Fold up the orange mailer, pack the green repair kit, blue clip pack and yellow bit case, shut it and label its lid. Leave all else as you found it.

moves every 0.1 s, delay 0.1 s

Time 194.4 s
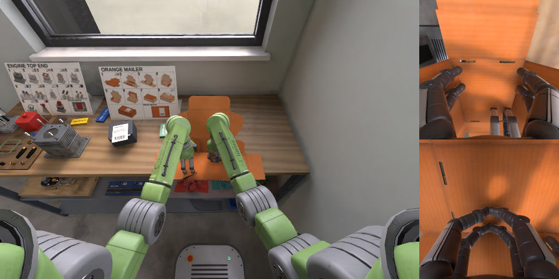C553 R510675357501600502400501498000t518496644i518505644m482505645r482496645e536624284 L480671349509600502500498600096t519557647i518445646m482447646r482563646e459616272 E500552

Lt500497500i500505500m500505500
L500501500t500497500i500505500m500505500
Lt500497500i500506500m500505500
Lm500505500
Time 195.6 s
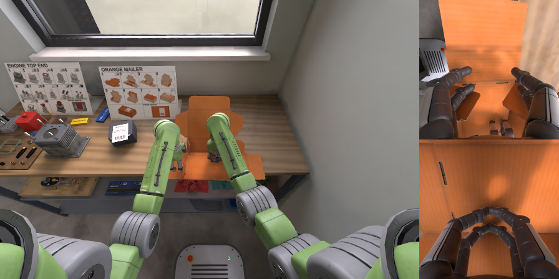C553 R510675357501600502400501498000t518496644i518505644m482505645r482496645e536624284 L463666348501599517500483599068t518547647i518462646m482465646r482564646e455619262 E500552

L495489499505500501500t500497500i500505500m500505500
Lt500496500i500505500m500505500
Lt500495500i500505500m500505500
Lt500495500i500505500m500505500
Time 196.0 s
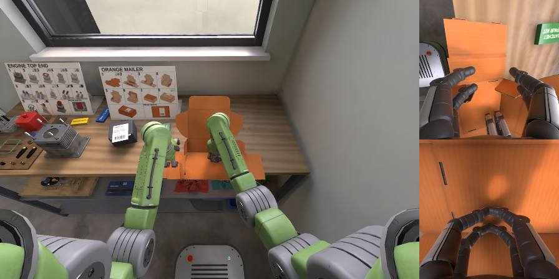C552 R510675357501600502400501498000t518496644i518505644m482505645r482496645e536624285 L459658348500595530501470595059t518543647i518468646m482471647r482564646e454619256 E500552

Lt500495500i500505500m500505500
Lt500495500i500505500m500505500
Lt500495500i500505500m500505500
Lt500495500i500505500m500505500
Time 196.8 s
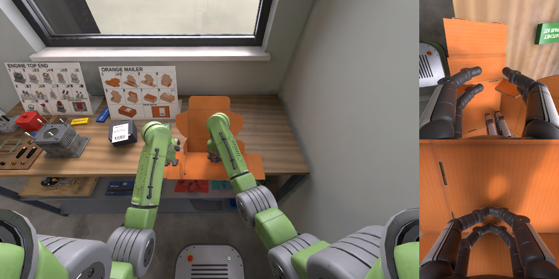C552 R510675357501600502400501498000t518496644i518505644m482505645r482496645e536624285 L459658348499595530501470595034t518530647i518480646m482482647r482564646e454619256 E500552

Lt500495500i500505500m500505500
Lt500495500i500505500m500505500
Lt500495500i500505500m500505500
Lt500495500i500505500m500505500
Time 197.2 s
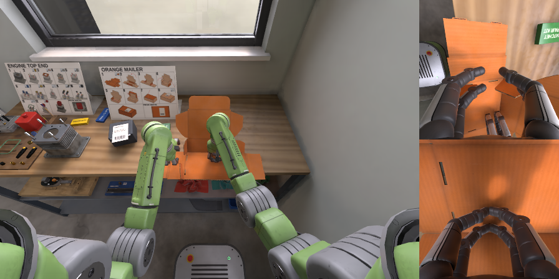C552 R510675357501600502400501498000t518496644i518505644m482505645r482496645e536624285 L459658348500595530501470595022t518524647i518485647m482488647r482564646e454619256 E500552

Lt500495500i500505500m500505500
Lt500495500i500505500m500505500
Lt500495500i500505500
R501502496 L505490501498491497500t500495500i500505500
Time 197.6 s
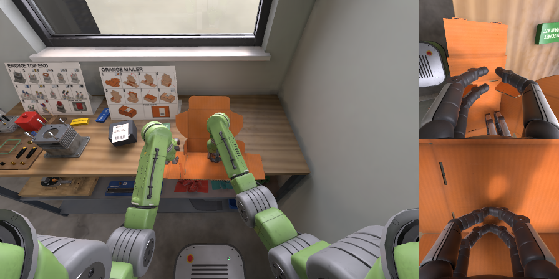C552 R510675357501600502400501498000t518496644i518505644m482505645r482496645e536624285 L459658348500595530501470595008t518516647i518492647m482495647r482564646e454619256 E500552

R502486495e502501496 L513473502494475493500t500495500e504487521
R506468492501499500500t500525484i500462473m500462472r500538471e501500498 L520468503492463491500t500495500e507488529
R512454488502496500500t500494501i500494497m500494496r500506496e501499499 L525477503494458491500t500495500e509488524
R520458479505487498500t500458506i500540505m500541505r500459505 L528488503497457491500t500495500e509490518
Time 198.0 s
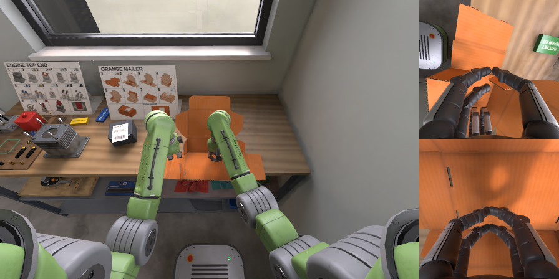C553 R511668354501600502400501498000t518496645i518505645m482505645r482496645e537623282 L464650348499597523468478592000t518511647i518496647m482496647r482564646e456615262 E500552

R529472469509476495500t500444502i500557502m500557502r500444502 L530495504498456491500t500494500e510492514
R535483461511468493500t500453499i500553500m500552500r500447500 L530499504499456491500t500491496i500513494m500512494r500484502e510491513
R537488459512463492500t500477496i500529496 L529501504499456491500t500496499i500502499m500500499r500497500
R536489460512462491500 L527505506498460492500m500498501r500495500
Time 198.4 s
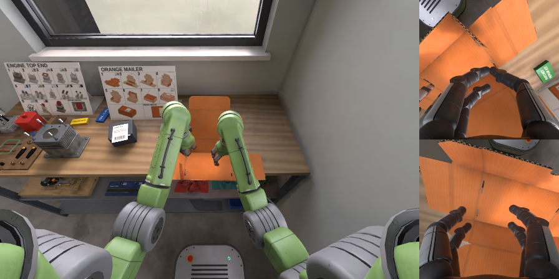C553 R522655343504599516406509468092t518444649i518552649m482553649r482449650e542629269 L476647351499598519417488554000t519507647i518495647m482498646r482561647e460611268 E500552

R534490462512463490500 L525511507497465493500m500494503r500498499
R529493466511465490500 L520523507496474495500i500502499
R523498470509469489500 L514535507495486498500r500495500
R517501475507472488500 L508544507493494499500r500495500
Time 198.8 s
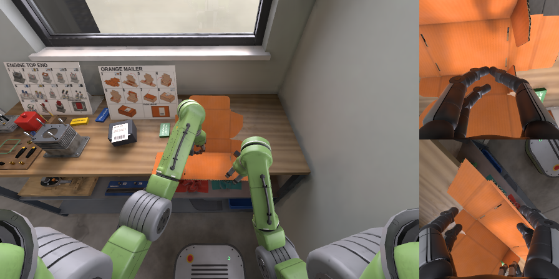C553 R535650329502593536437529428109t518437647i518563647m482562647r482438647e550641249 L486652354499599514400498506000t519506647i518493648m482496646r482554647e464608274 E500552

R513504478506475488500 L504545507491498499500r500495500
R510506481505477488500 L502535505493500499500r500495500
R508507483505478488500 L500516502r500495500
R506509491504481490500 Lr500495500
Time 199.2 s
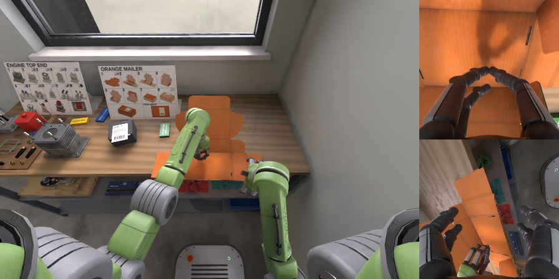C553 R542652320501589546475545414110t518437647i518563647m482563647r482438647e554645233 L489670357499600501400499500000t519506647i518493648m482496647r482549646e466610282 E500552

R504512504503486493500e501499489 L499499498r500495500e500509500
R502517519502492496500 Lr500495500
R500520531 Lr500495500
R499516529 Lr500495500
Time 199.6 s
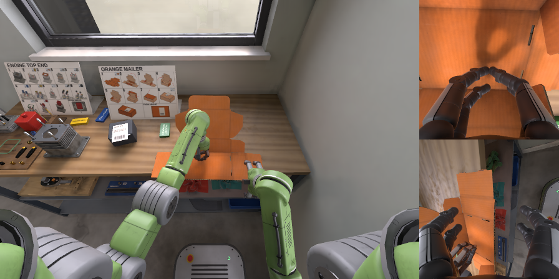C552 R543658324500586550499550414110t518437647i518563647m482563647r482438647e554646230 L489671357500600502400500501000t519506647i518493648m482496647r482542646e466612283 E500552

R499507515 Lr500495500
R499501502 Lr500495500
Lr500495500
Lr500495500
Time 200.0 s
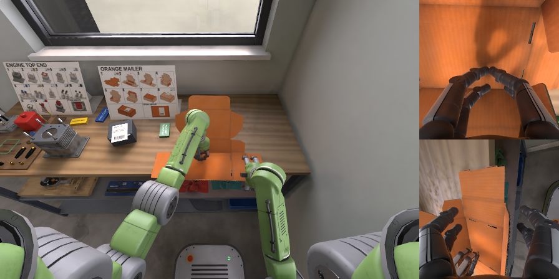C553 R543661329500586550499550414110t518437647i518563647m482563647r482438647e553646231 L489671357500600502400500501000t519506647i518493648m482496647r482537647e466612282 E500552

Lr500495500
Re500486495 Lr500495500
Lr500495500
Lr500495500
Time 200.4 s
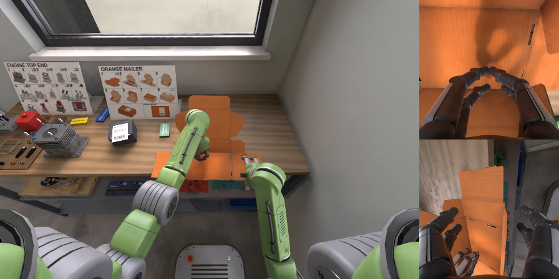C553 R543661329500586551499551414110t518437647i518563647m482563647r482438647e553646232 L489671357500600502400500501000t519506647i518493648m482496647r482532647e466612282 E500552

R500499499 Lr500495500
Lr500495500
R501499499 L499499498r500495500
L499499498r500495500
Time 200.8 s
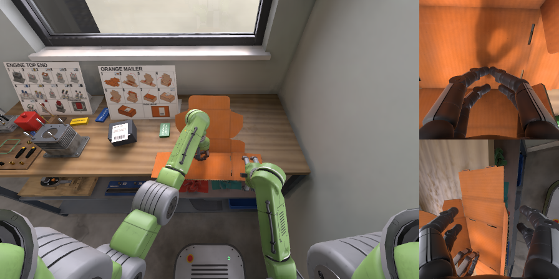C553 R543661329500586551499551414110t518437647i518563647m482563647r482438647e553646232 L489671357500600502400500501000t519506647i518493648m482496647r482526647e466612282 E500552

R500500499 Lr500495500
Lr500495500
Lr500495500
R500498501 L500501499r500495500
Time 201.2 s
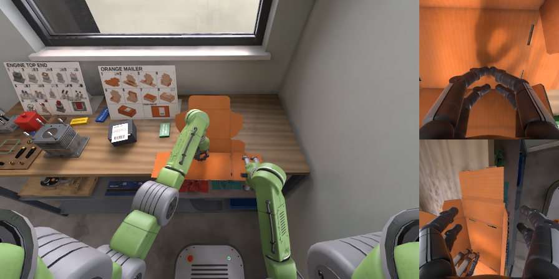C553 R543661329500586551499551414110t518437647i518563647m482563647r482438647e553646232 L489671357500600502400500501000t519506647i518493648m482496647r482519647e466612282 E500552

R498491512 L500510499r500495500
R496486524 L499519499r500495500
R495489530497500500500 L499515499500500500500r500495500
R493495531494500500500 Lr500495500
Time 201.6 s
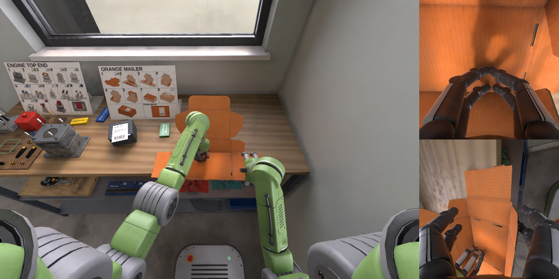C552 R543658335500586551499551414110t518437647i518563647m482563647r482438647e552647240 L489673357500600502400500501000t519506647i518493647m482496647r482514647e466614283 E500552

R489503533491500500500 Lr500495500
R483510533489500501500 Lr500495500
R476514527489500501500m500496501 Lr500494500
R470516518489500500500 Lt500493497i500510496m500510496r500490496
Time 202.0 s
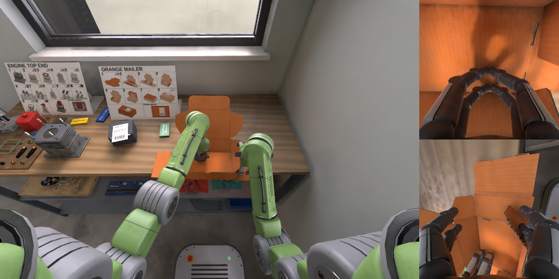C552 R537660350500593537499537407110t518437647i518563647m482566646r482438647e547643265 L489673358499600502400499501000t519506647i518493647m482495647r482509647e466613284 E500552

R470516506491501500500m500495501 Lt499480489i500528483m500528482r500472483
R473514497493501500500 Lt499469479i500542467m500542466r500458467
R482510492495501500500 L500511498t499467475i500545461m500544460r500456462
R491505494 Lt499468476i500545462m500543461r500456463
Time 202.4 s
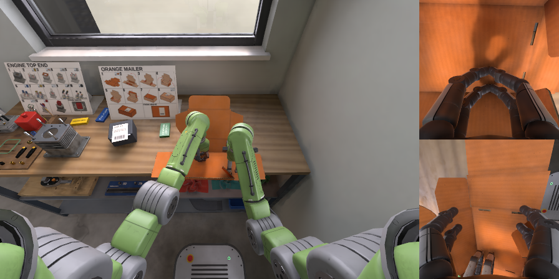C552 R525667351501597525499525403110t518437647i518563647m482561647r482438647e544641270 L489674357499600501400499501000t519504645i518495645m482498646r482507646e466613283 E500552

R506498502501500501500m500501500 Li500544463m500543462r500457464
R520491511503500501500
R530488510505500500500m500502500
R535489504506500500500m500502500
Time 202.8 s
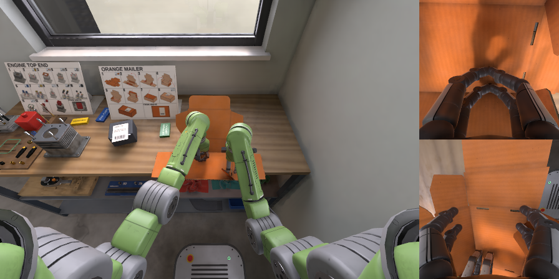C552 R528666352500597526499526403110t518437647i518563647m482561647r482438647e545641270 L489674358499600501400499501000t519503645i518495645m482498645r482507646e466613284 E500552

R543488499502500500500
R548487500496500500500
R542490513492500500500
R530496528490500499500
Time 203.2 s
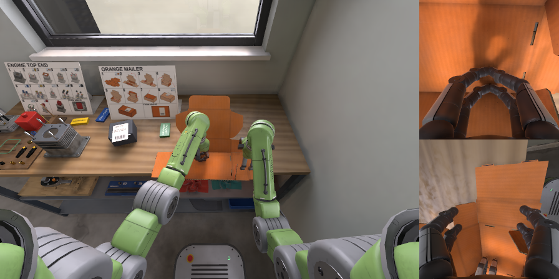C552 R546660353499596528499528404110t518437647i518563647m482562647r482438647e550641271 L489674358499600502400499501000t519503645i518495645m482498645r482507646e466613284 E500552

R515504537489500499500
R502512536490500499500
R487522523491500500500
R476528505494501500500
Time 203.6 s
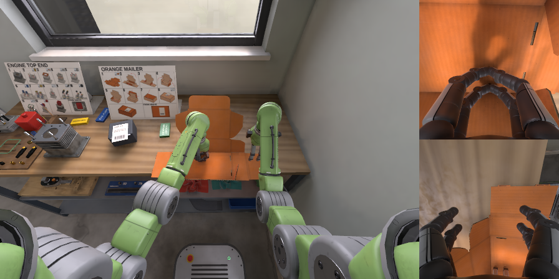C552 R553662366500599512499512401110t518437647i518563647m482562647r482438647e552632289 L489674357499600501400499501000t519503645i518495645m482498645r482507646e466613283 E500552

R476519484500500499500
R481505469505500499500
R486498466505500500500
R488497470
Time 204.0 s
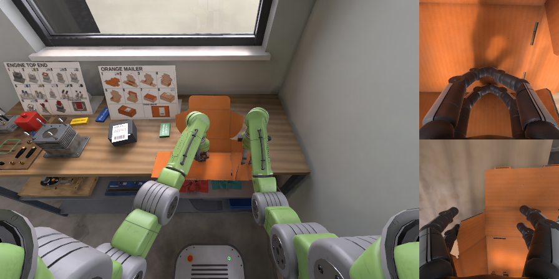C553 R545669361501599510499510401110t518437647i518563647m482563647r482436646e549635283 L489674357499600501400499501000t519503645i518495645m482498645r482507646e466613283 E500552

R488495472
R486491476498500500500r500504501
R479490485497500501500r500504501
R473491495497499503500t500503500i500498500m500498500r500502501
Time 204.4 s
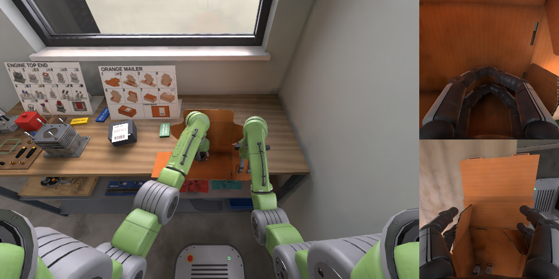C552 R540666349500599512498512401110t518437647i518563647m482563647r482435646e548638274 L489674358499600501400499501000t519503645i518495645m482498645r482507646e466613284 E500552

R470497501496499504500t500509500i500492500m500493500
R469505502495499505500t500511500i500488500m500489500
R469513502495498506500t500509500i500489500m500489500 Lt500468477
R473518501496499506500t500506500i500495500m500496500
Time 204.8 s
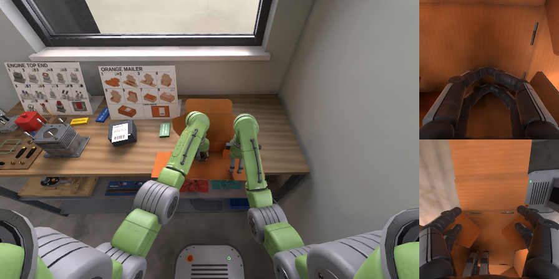C552 R528665348496600507498506400095t518445647i518556647m482556647r482437647e545635276 L489674358499600502400499501000t519503645i518495645m482498645r482507646e466613284 E500552

R482517501498500504500t500500501i500499500
R489513500t500503501i500485500m500486500r500517502
R495507500t500518499i500464495m500464495r500539499
R498502500500500501500t500535494i500447484m500447484r500558489
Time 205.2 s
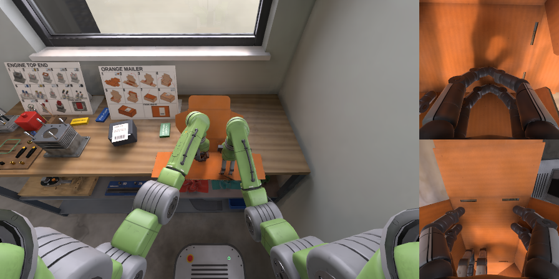C552 R520672348490600502498502400082t518449647i518548647m482548647r482441648e543636277 L489674358499600501400499501000t519503645i518495645m482498645r482507646e466613283 E500552

Rt500496499i500513500m500514500r500497498
Rm500535504r500476500
Rm500547504r500465502
R503500500m500531497r500478498
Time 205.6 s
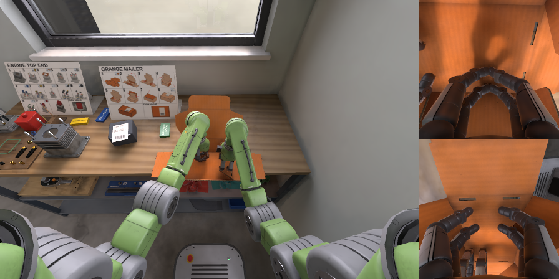C552 R519672348489599502498502400060t518458647i518534646m482534647r482464647e543636277 L489674358499600501400499501000t519503645i518495645m482498645r482507646e466613284 E500552

R515500500501500497500m500519497r500486498
R528499499502500495500
R536495498505500494500m500507498
R537488498509500493500m500504499r500496500
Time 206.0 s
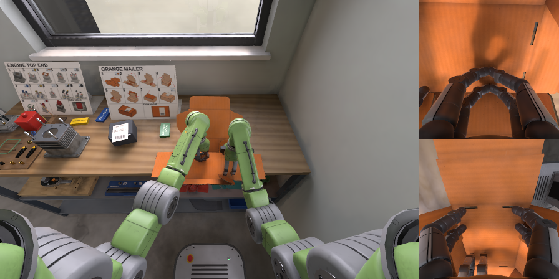C552 R525672348493600504498504400081t518451646i518548646m482559646r482446646e545637275 L489674358500600501400500501000t519503645i518495645m482498645r482507645e466613283 E500552

R533471497516500495500m500502499r500498500
R527458496520500497500m500498500r500503500
R515470497514500498500m500490501r500507501
Rm500489502r500507501
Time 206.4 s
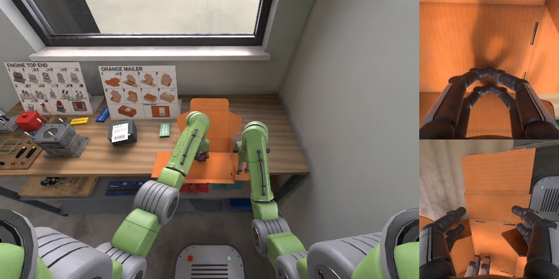C552 R539661347499597526499526403081t518451646i518548646m482560645r482444646e549640267 L489674358499600502400499501000t519503645i518495645m482498645r482507646e466613283 E500552

R500500501
hold
hold
Rm500499500
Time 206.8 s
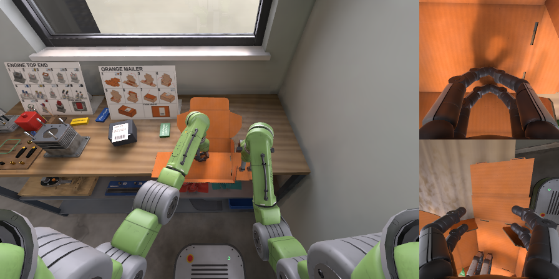C552 R541658347500595530499530405081t518451646i518548646m482550647r482450646e549641265 L489674358499600501400499501000t519503645i518495645m482498645r482507646e466613283 E500552

R499500501
R499501502
Re501488491
hold
Re501488490
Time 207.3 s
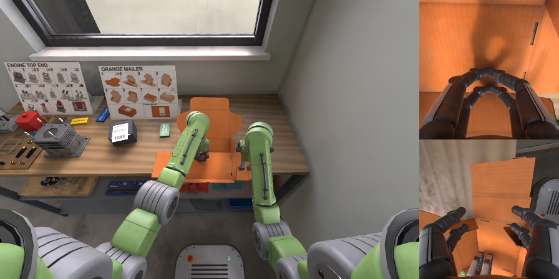C552 R540658348500595530499530405081t518451646i518548646m482549647r482451647e549641266 L489674358499600502400499501000t519503645i518495645m482498645r482507646e466613284 E500552

Re501488490
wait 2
R503484500501516505500t500505500i500494500m500494500r500506500 L500498497t499472481i500540469m500539468r500460469
R504470500502532510500t500511500i500488500m500489500r500511500 L500485497t500488492i500522486m500520486r500478486
R499473499501539512500t500511500i500488500m500488500r500512500 L499464496t500509500i500496499m500493499r500503499
R492484497500540512500t500508500i500488500m500488500r500512500 L497449492t500516501i500485501m500483501r500513501
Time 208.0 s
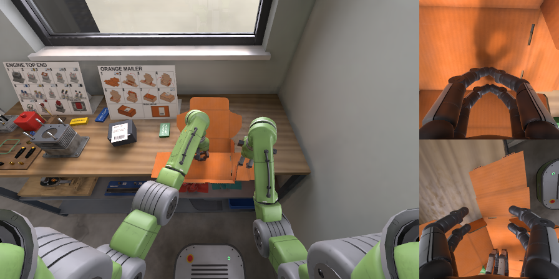C553 R541651347501595531468530410066t518459647i518541646m482542647r482458647e549638266 L489669356500600501400500501000t519505645i518495645m482497645r482507645e466612281 E500552

R487492498497541511500t500509500i500488500m500488500r500512500 L494446490i500485502
R485497500494542511500t500511500i500489500m500488500r500512500 L489450492501500500500
R484500502492542510500t500510500i500495500m500495500r500505500 L475466498502500500500
R484501502490542510500t500505500i500496500m500495500r500505500 L463483504504500500500m500498500
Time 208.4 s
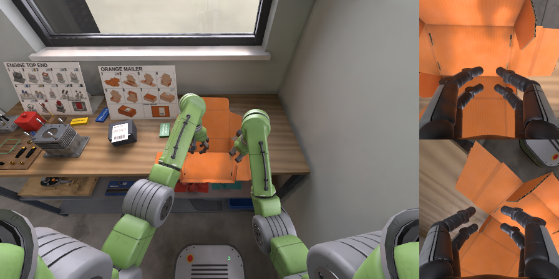C553 R535648348503598522414513451039t518472647i518527646m482527647r482472647e546627270 L483647354500600505400500501023t519520646i518481646m482481647r482519646e463603279 E500552

R484500501491541509500i500496499m500496499r500504499 L461499506504500500500
R486500500493539507500t500505499i500491498m500490498r500510498 L468510504503500500500
R491500499497525505500t500502500i500498500m500498500r500502500 L481521501500500501500
R497499499499509502500t500500501i500502501m500502501r500498501 L494527500498500501500t500498500i500502500m500503500r500497500
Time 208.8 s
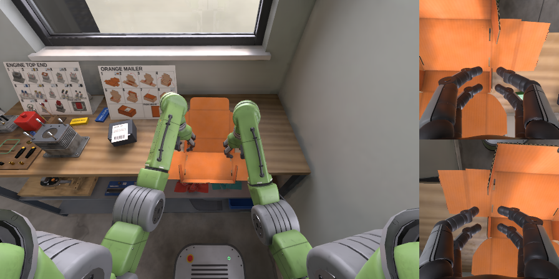C553 R530648347501599510400502498029t518476646i518521645m482521646r482478645e545619272 L471649356500600509400500501024t519520646i518480646m482480646r482519647e459605276 E500552

Rt500498500r500496501e502486495 L500528500497500501500t500496500i500505500m500505500r500495500
R501500499t500499500 L501525500497499500500r500495500
Re502488493 L500516499498500500500t500496500i500505500m500505500r500495500
Lt500496500i500505500m500505500r500495500
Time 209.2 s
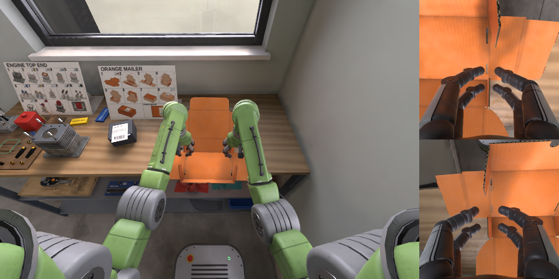C553 R529648347501599510400501501033t518475647i518525646m482525647r482475647e545617272 L470661356500600503400500501016t519516646i518484646m482484646r482515647e459610278 E500552

Re502488494 L500499498500500500500t500496500i500505500m500505500r500495500
Lt500496500i500505500m500505500r500495500
Lt500496500i500505500m500505500r500495500
Re502487494 Lt500496500i500505500m500505500r500495500
